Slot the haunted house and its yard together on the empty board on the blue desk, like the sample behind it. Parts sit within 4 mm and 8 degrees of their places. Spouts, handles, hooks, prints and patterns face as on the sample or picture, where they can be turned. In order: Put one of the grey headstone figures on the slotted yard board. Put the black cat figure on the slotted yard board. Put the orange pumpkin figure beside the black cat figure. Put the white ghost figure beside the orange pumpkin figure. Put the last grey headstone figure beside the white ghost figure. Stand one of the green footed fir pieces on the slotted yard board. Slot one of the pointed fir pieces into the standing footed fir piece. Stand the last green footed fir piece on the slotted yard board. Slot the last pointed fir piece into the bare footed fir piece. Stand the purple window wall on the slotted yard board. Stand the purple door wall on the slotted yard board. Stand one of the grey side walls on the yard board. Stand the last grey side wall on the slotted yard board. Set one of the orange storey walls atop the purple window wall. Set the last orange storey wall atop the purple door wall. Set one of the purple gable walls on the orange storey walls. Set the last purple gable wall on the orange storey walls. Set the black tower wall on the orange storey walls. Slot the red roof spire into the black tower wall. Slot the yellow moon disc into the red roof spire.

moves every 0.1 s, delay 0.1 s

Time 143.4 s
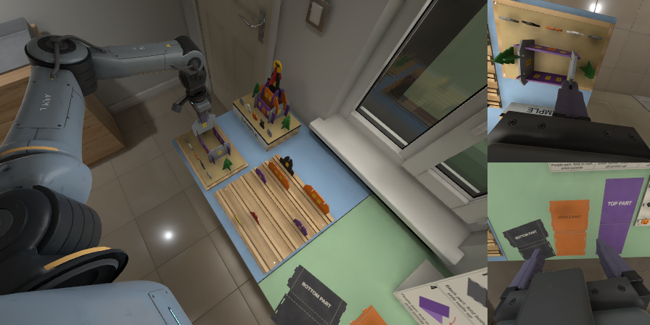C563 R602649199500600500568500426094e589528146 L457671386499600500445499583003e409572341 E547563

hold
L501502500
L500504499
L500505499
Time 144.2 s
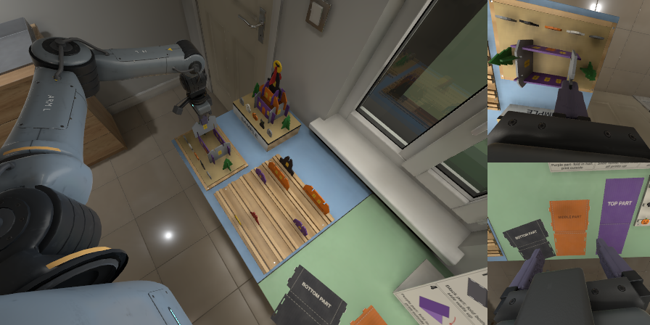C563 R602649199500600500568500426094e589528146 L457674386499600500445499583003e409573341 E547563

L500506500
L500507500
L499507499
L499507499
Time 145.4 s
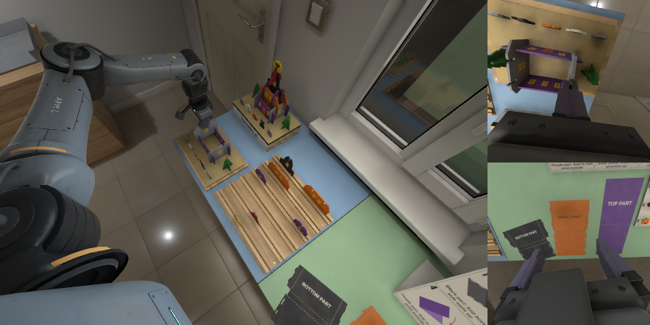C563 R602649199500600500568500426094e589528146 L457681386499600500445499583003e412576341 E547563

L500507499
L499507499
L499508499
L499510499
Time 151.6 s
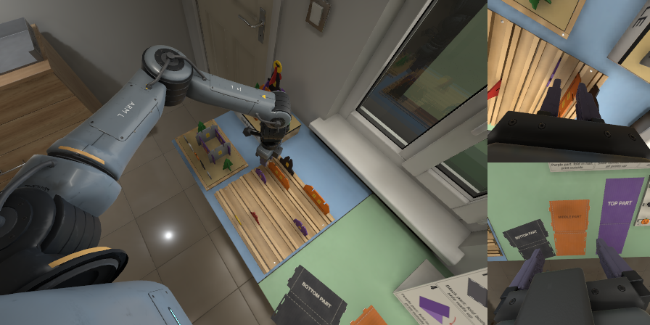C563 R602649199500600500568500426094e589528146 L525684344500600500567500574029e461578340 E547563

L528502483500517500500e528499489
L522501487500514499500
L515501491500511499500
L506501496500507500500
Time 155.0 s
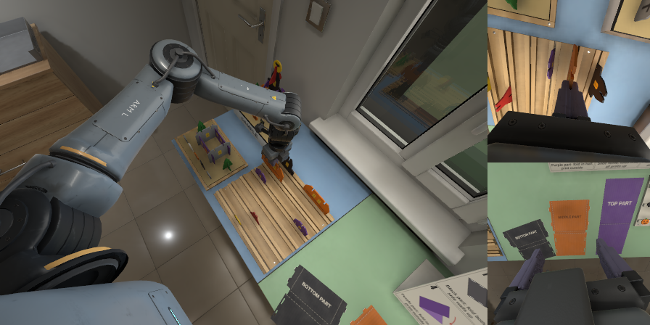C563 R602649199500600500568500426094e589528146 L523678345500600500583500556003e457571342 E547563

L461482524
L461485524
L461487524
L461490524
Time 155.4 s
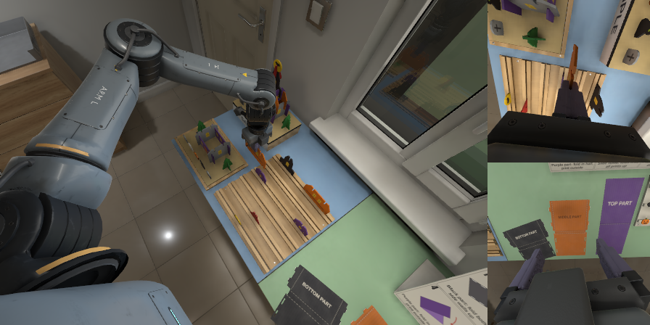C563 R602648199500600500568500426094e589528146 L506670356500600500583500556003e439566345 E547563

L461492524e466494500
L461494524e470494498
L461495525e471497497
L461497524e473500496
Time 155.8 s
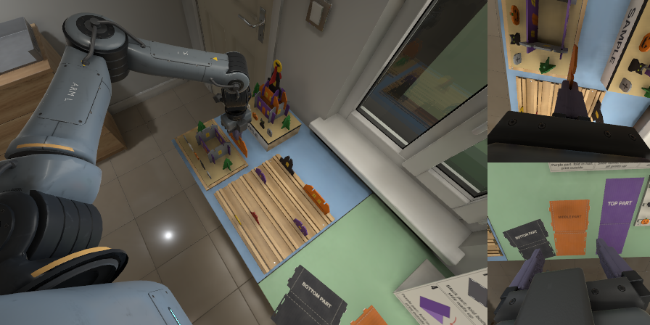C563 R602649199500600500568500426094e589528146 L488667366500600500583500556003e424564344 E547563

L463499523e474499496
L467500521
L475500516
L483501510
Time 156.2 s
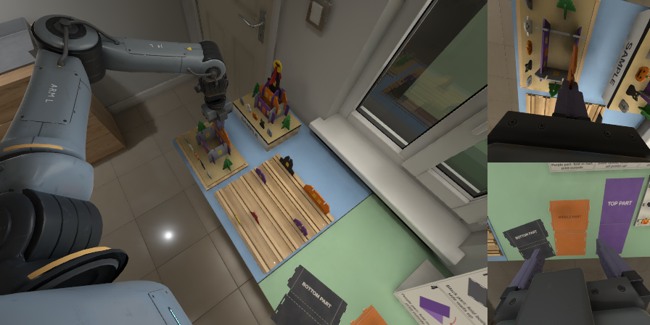C563 R602649199500600500568500426094e589528146 L471666377500600500583500556003e415565343 E547563

L492501505
hold
hold
hold
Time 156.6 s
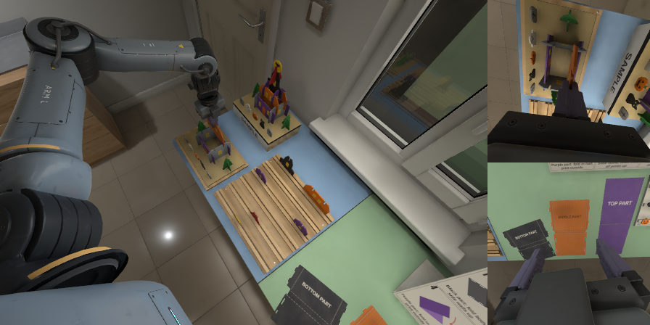C563 R602649199500600500568500426094e589528146 L469667378500600500583500556003e413565342 E547563

L500500500
L500501500
L501503500
L501505500
L500506500500501501500
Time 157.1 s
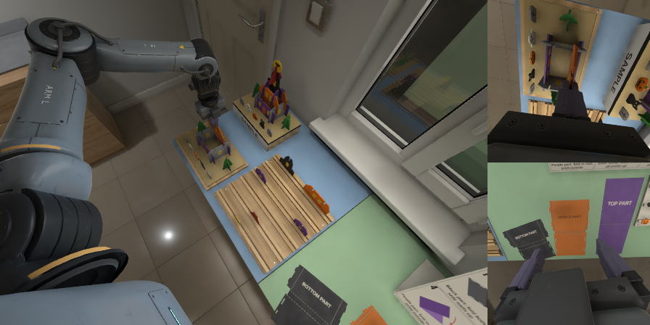C563 R602649199500600500568500426094e589528146 L470668378500600500583500556003e414566343 E547563

L499506500
L500505500500500500500
L500505500
L500505500
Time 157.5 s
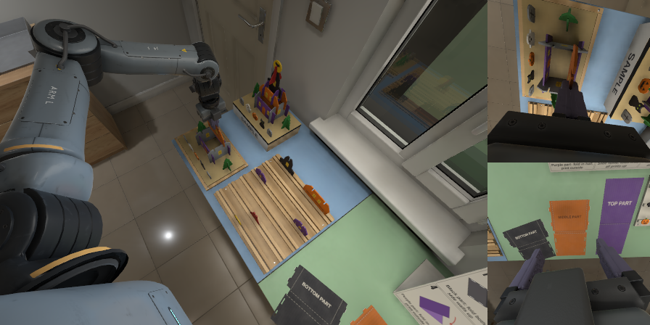C563 R602649199500600500568500426094e589528146 L469670378500600500583500555003e415566343 E547563

L500506499
L500507499
L500507499
L500507499
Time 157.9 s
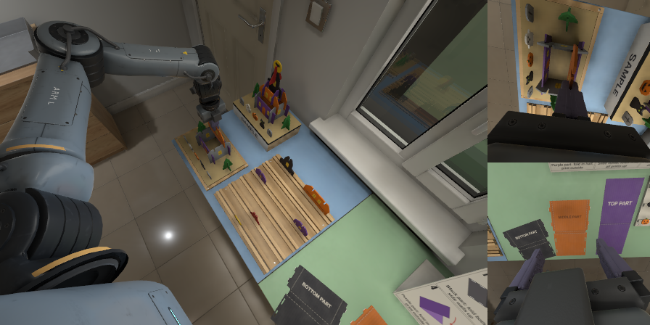C563 R602649199500600500568500426094e589528146 L469673378500600500583500555003e416567343 E547563

L500507499
L500507499
L500507499
L500507499
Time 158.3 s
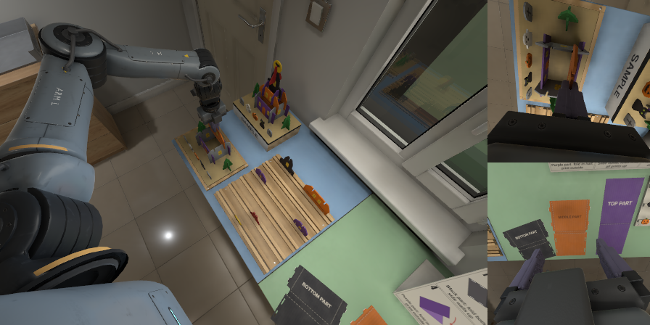C563 R602649199500600500568500426094e589528146 L470675378500600500583500555003e417568343 E547563

L500508499
L500508499
L500507499
L500507499
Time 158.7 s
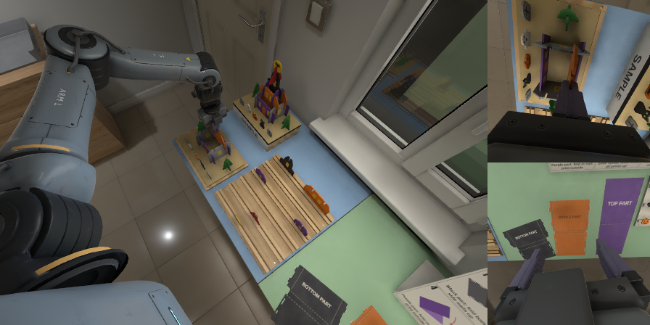C563 R602649199500600500568500426094e589528146 L470677378499600500583500555003e417569343 E547563

L500507499
L500506498
L500505498
hold
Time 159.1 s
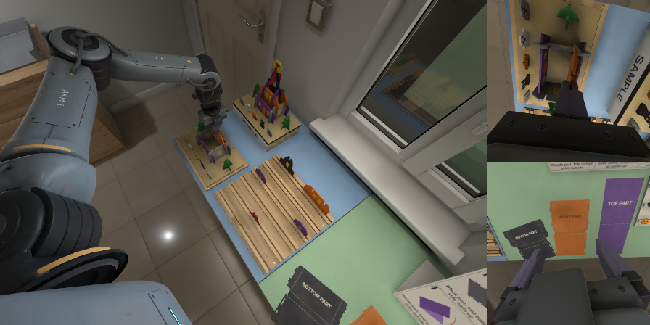C563 R602649199500600500568500426094e589528146 L469679378500600500583500555003e418570343 E547563

hold
L500502499500500500526
L500501499
hold
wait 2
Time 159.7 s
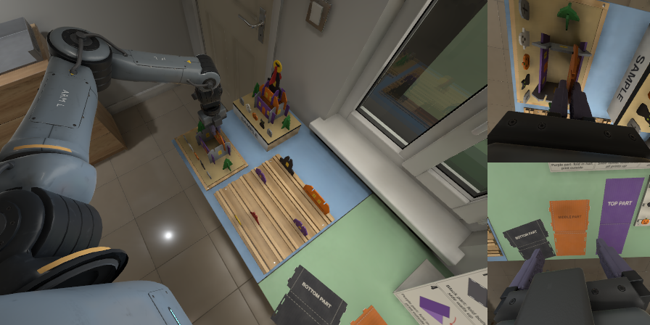C563 R602649199500600500568500426094e589528146 L469679378500600500583500555029e418570343 E547563

hold
hold
hold
L500493500
L500487500
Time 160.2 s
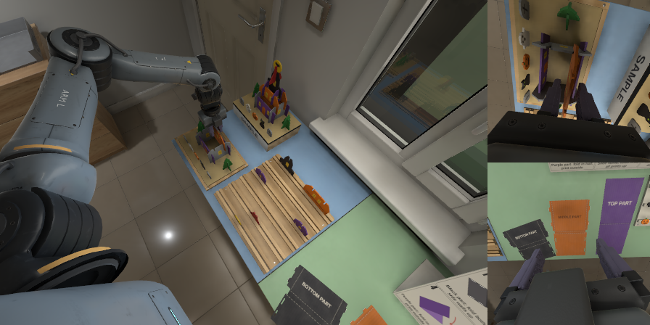C563 R602649199500600500568500426094e589528146 L469679378500600500583500555029e417569343 E547563

L500483500
L501482499e496490499
L507485496
L515489491
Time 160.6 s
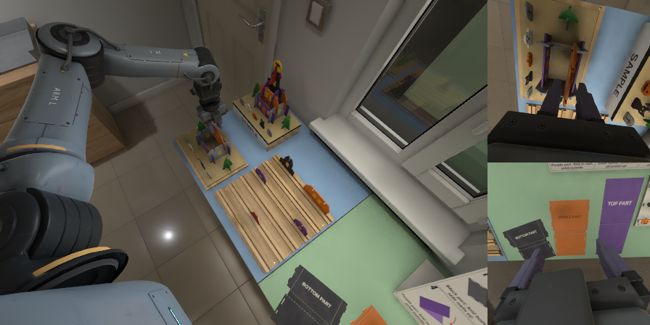C563 R602649199500600500568500426094e589528146 L470671378500600500583500555029e416566343 E547563

L525493483
L534497477
L540500474
L542501473
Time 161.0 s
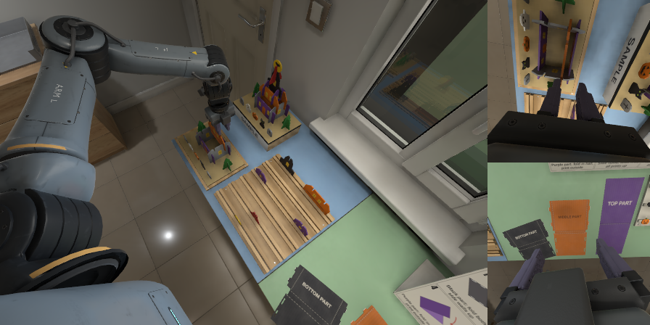C563 R602649199500600500568500426094e589528146 L482668370500600500583500555029e424565344 E547563

L543503472e534499503
L543505471e536500502
L543506472e538504499
L543507472e539506498
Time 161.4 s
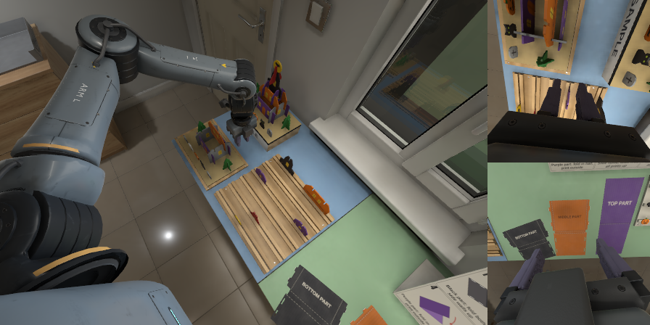C563 R602649199500600500568500426094e589528146 L502670357500600500583500555029e440567345 E547563

L543507472e540507495
L543508472e542507494
L542509472
L543509472
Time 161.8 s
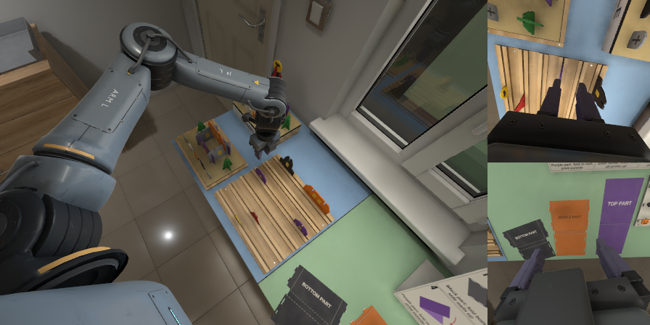C563 R602649199500600500568500426094e589528146 L521674344499600500583501555029e459570342 E547563

L543510472
L543510472
L542509472
L542509472e542507474
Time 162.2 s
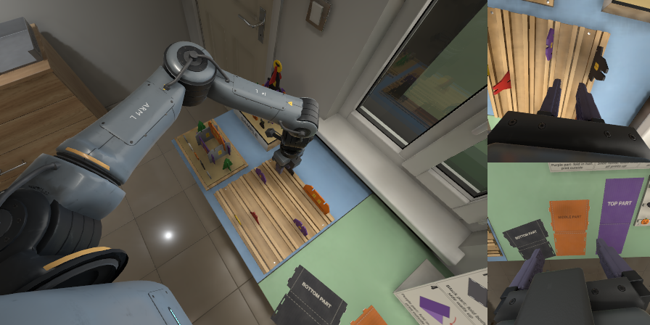C563 R602649199500600500568500426094e589528146 L542678330499600500583501555029e477575333 E547563

L543509472e541508470
L543508472
L540508473
L537506476501500499500
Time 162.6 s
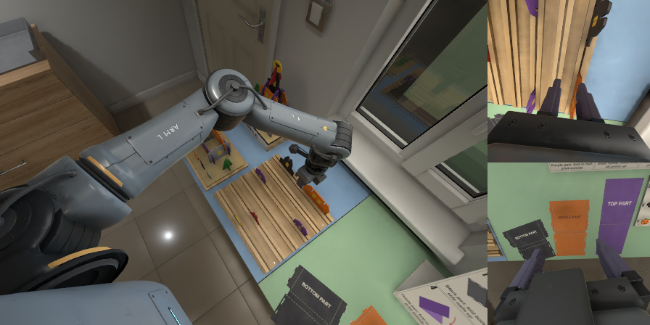C563 R602649199500600500568500426094e589528146 L559682319499600500583501555029e496580318 E547563

L528505482
L518505488
L508504495
L503501499500500500500
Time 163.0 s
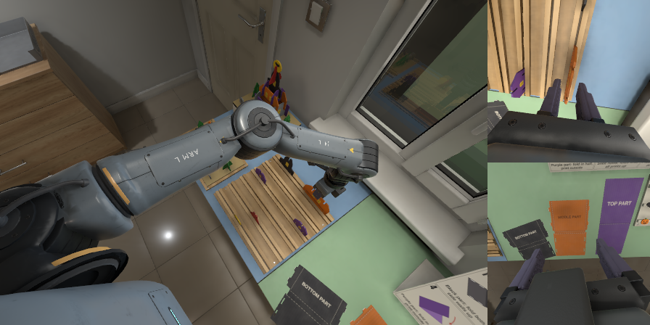C563 R602649199500600500568500426094e589528146 L570684312500600500583500555029e503583308 E547563

L500500501
hold
hold
hold
L500505501
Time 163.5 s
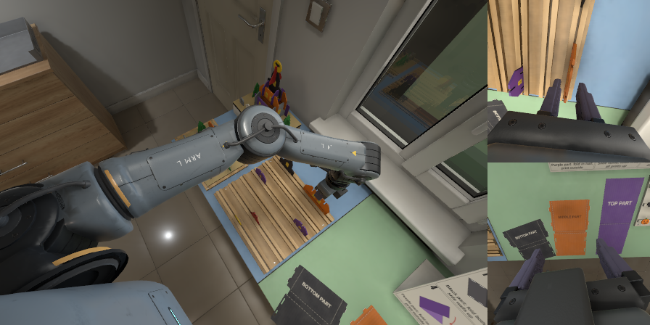C563 R602649199500600500568500426094e589528146 L570685312500600500583500555029e504583307 E547563

L500511501
L499514499
L500514499
L500513501
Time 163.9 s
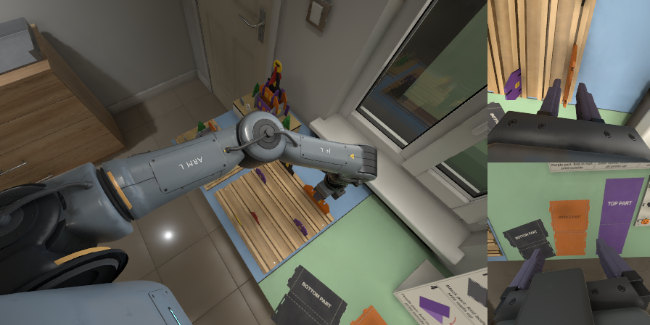C563 R602649199500600500568500426094e589528146 L570690312500600500583500555029e504587305 E547563

L500511500500500500471
L500507500
L500504500
hold
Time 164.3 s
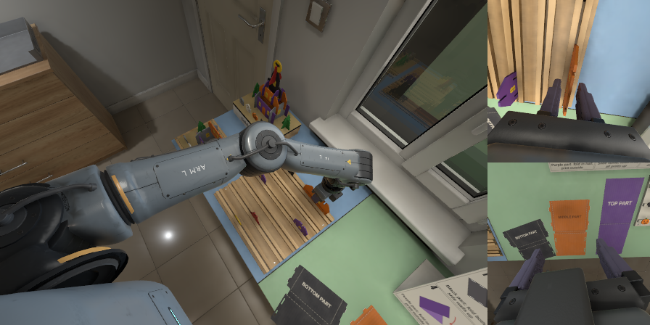C563 R602649199500600500568500426094e589528146 L570694312500600500583500555027e505590303 E547563

hold
hold
hold
L500497500
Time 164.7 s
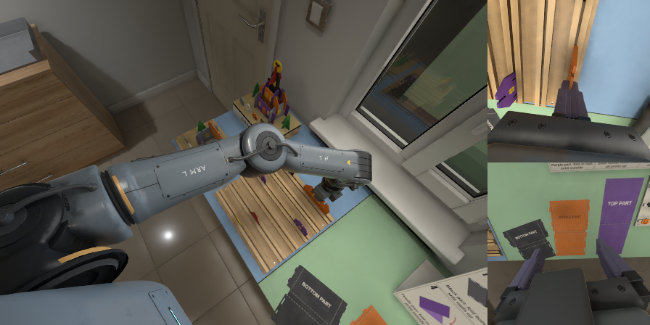C563 R602649199500600500568500426094e589528146 L570694312500600500583500555003e505590303 E547563

L500493500
L500490500
L499488501
L493485504
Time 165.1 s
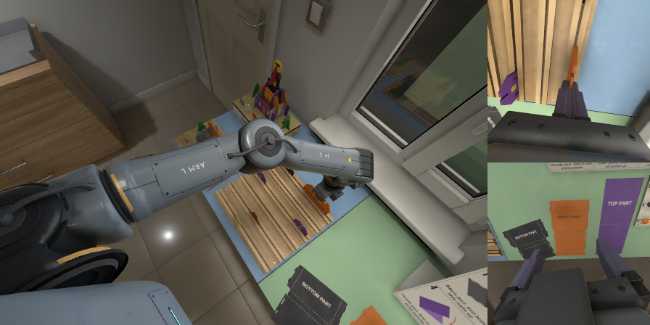C563 R602649199500600500568500426094e589528146 L570690312500600500583500555003e504587305 E547563

L485483508
L475482514e477480535
L466481519
L460481522
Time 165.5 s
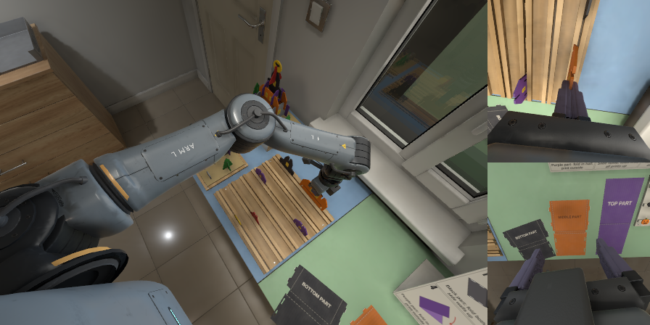C563 R602649199500600500568500426094e589528146 L562683316500600501583500555003e494579320 E547563

L458481523
L458480522
L458480523
L457480523
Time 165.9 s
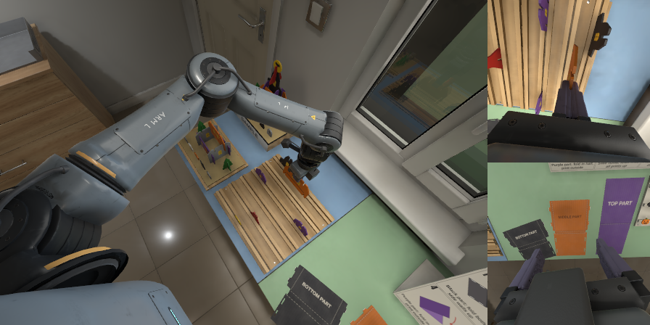C563 R602649199500600500568500426094e589528146 L543674327500600500583499555003e474572335 E547563

L457481523e457483520
L457481523e457484515
L458481523e456485513
L458482524
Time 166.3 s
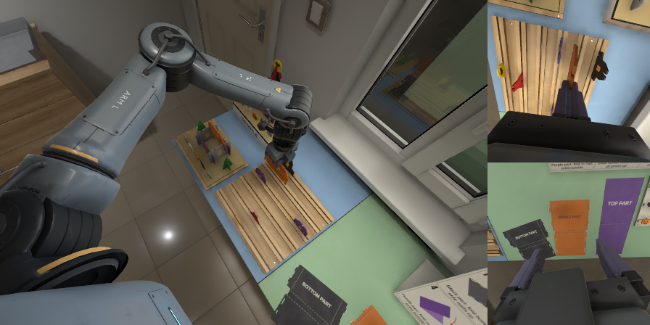C563 R602649199500600500568500426094e589528146 L524664337500600500583500555003e454564343 E547563

L457484524
L458485523
L458486523
L458488523
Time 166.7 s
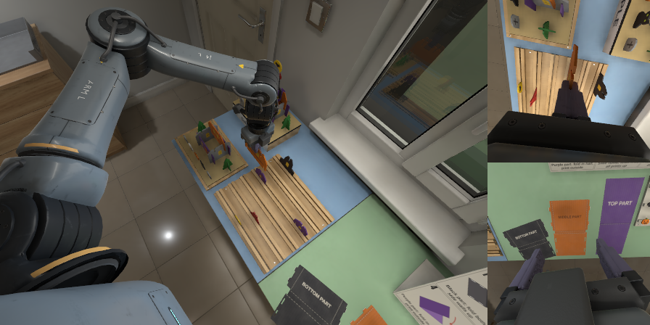C563 R602649199500600500568500426094e589528146 L505658348500600500583500555003e434562345 E547563

L457491523
L457494523e461499495
L458498524e463500494
L458502524e467502493
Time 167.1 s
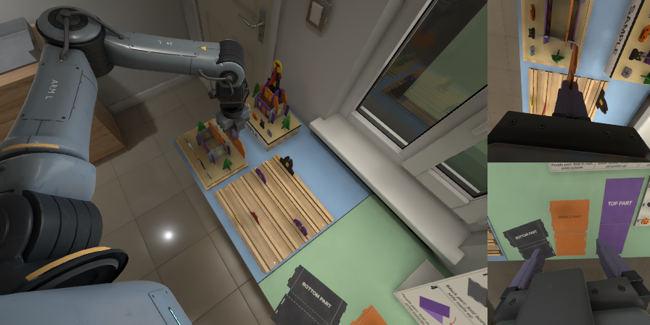C563 R602649199500600500568500426094e589528146 L485654358500600500583500555003e416562343 E547563

L458507523
L460514522
L463520520
L473522515
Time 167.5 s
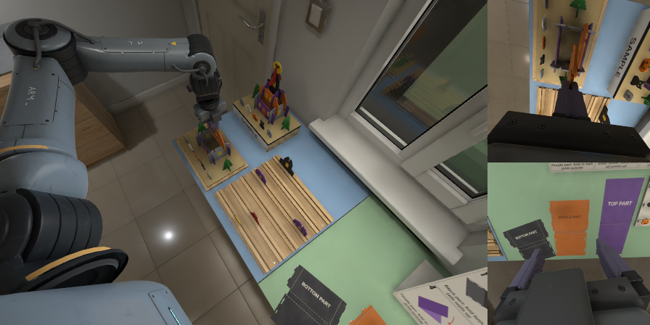C563 R603652199500600500568500427094e592530146 L467661367500600500583500556003e404567337 E547563

L482520510
L492514505
L498508502
L500504500
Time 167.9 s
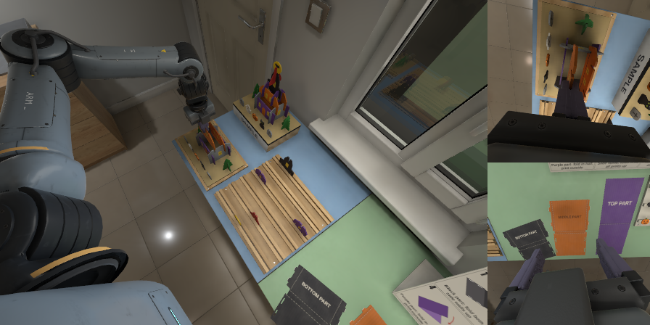C563 R603652199500600500568500427094e592530147 L460669371500600500583500556003e403569337 E547563

hold
hold
hold
hold
L500502500
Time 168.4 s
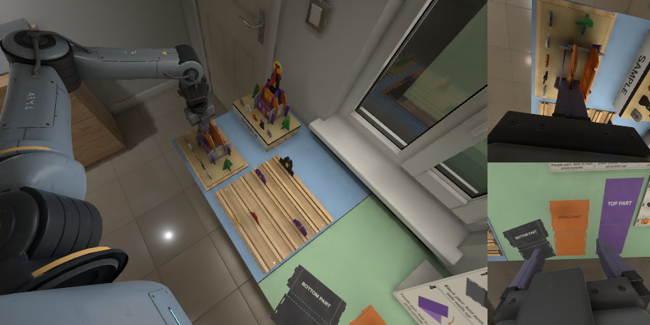C563 R603652199500600500568500427094e592530147 L460669371500600500583500556003e403569337 E547563

L500504500
L500505500
L500505500
L500505500
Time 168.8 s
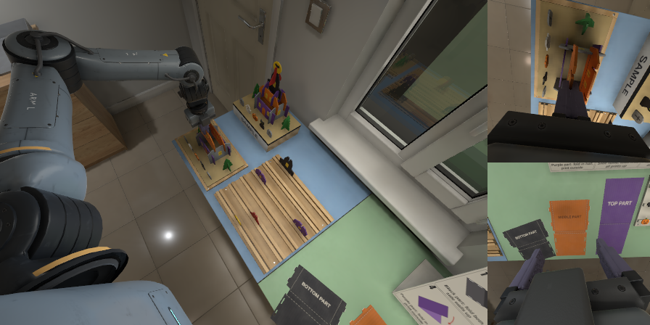C563 R603652199500600500568500427094e592530147 L460672371500600500583500556003e403570337 E547563

L500505500
L500505500
L500506500
L500507499
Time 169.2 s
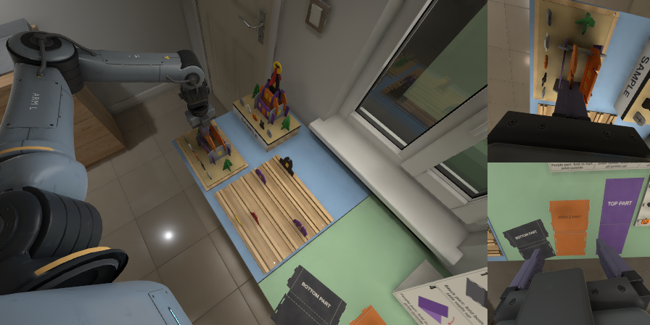C563 R603652199500600500568500427094e592530147 L460674371500600500583500556003e404570337 E547563

L500507499
L500507499
L500507499
L500507499
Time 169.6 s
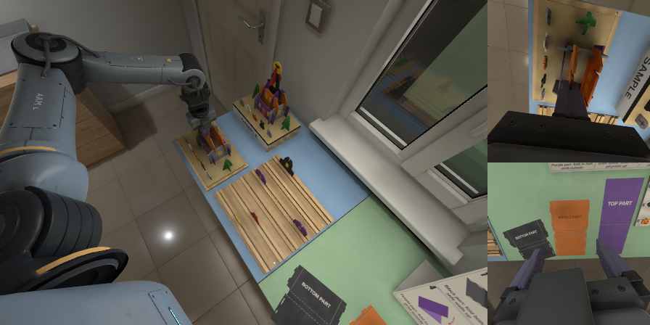C563 R603652199500600500568500427094e592530147 L460676371500600500583500556003e405571338 E547563

L500507499
L500507499
L500507499
L500507499
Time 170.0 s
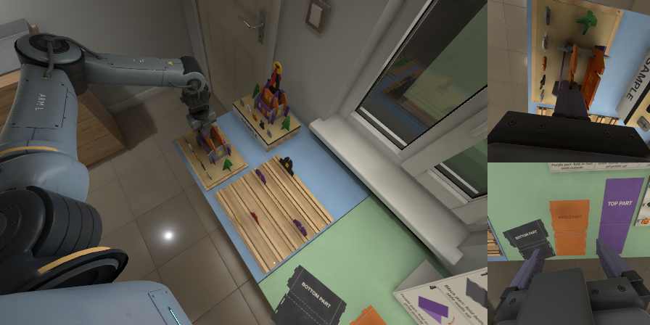C563 R603652199500600500568500427094e592530146 L460678371500600500583500556003e406572338 E547563

L500508499
L500508499
L500507499
L500507499
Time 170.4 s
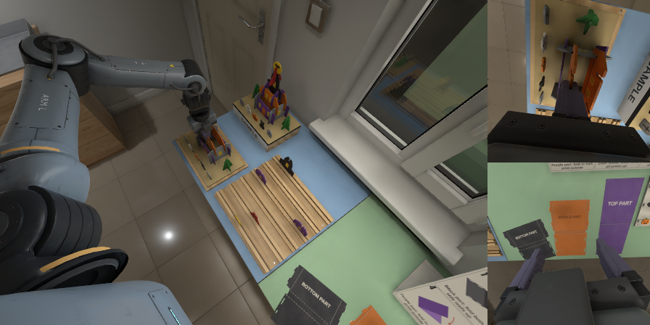C563 R603652199500600500568500427094e592530146 L460681371500600500583500556003e406572338 E547563

L500506499
L500504499
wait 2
L500502499500500500526
L500501499
hold
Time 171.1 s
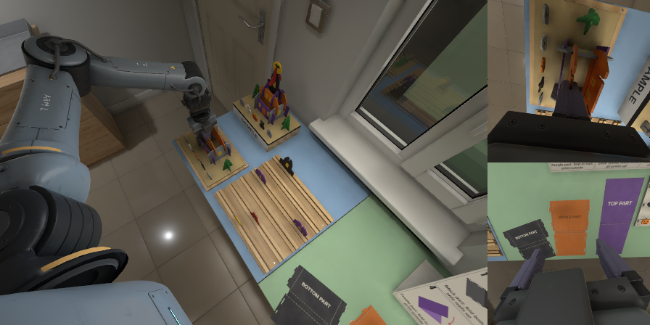C563 R603652199500600500568500427094e592530146 L460681371500600500583500556003e407573338 E547563

hold
hold
hold
hold
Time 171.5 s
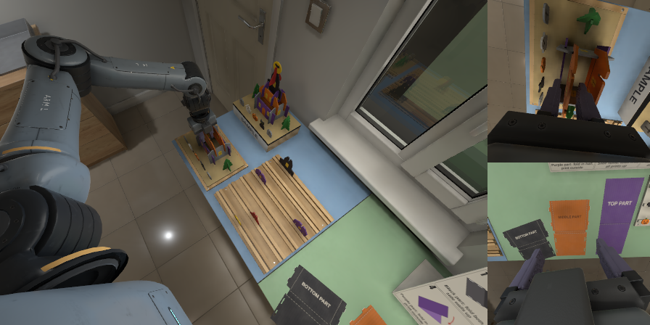C563 R603651199500600500568500427094e592530147 L460682371500600500583500556029e407573338 E547563

hold
L500493500
L500487500
L500483501
L501482500
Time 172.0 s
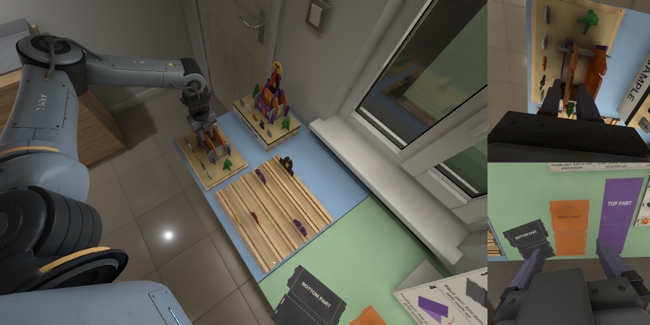C563 R603652199500600500568500427094e592530147 L460676371500600500583500556029e405572338 E547563

L505485497
L512489493
L520494488
L527498484e517496506
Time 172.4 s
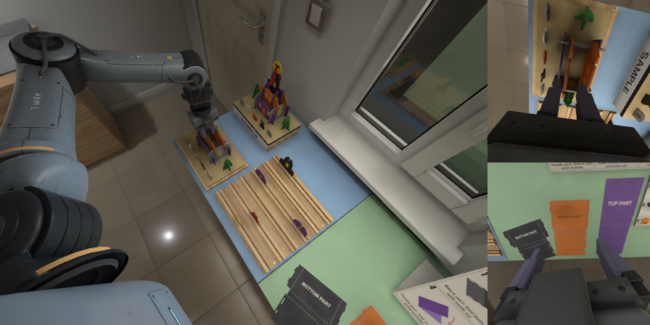C563 R603652199500600500568500427094e592530147 L467672367500600500583500556029e406570338 E547563

L531501482
L533504481
L533508480
L534510479
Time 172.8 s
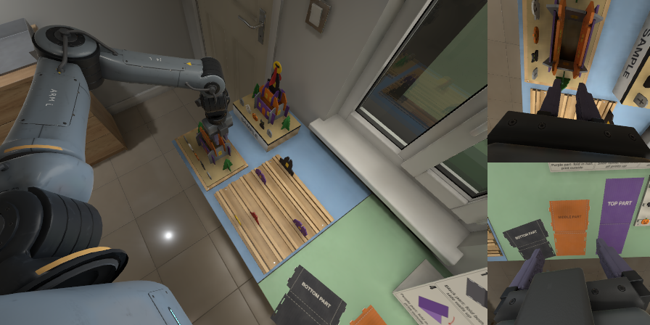C563 R603651199500600500568500427094e592530147 L480673359500600500583500556029e417570341 E547563

L533514479
L534516480
L534518480e534508502
L533519480e537509501
